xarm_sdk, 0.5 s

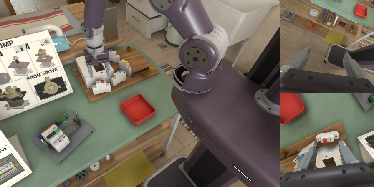R 211 -552 934, -1 0 -100, 96 -28 -1, 62. L 314 208 1030, 9 -63 -77, -98 -20 6, 94. Base. Camera 430 30 1489, -41 -52 -75, -82 57 5
right.set_servo_cartesian([211.4, -551.8, 933.6, -179.6, 0.3, 73.5])
right.set_gripper_position(562)
left.set_servo_cartesian([313.9, 207.8, 1030.2, 175.9, -39.3, -75.7])
left.set_gripper_position(850)
base.move(0.0, 0.0, 0.0)

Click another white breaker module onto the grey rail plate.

right.set_servo_cartesian([208.6, -552.6, 929.0, -179.9, -0.6, 71.8])
left.set_servo_cartesian([314.3, 208.0, 1030.0, 175.9, -39.3, -75.7])
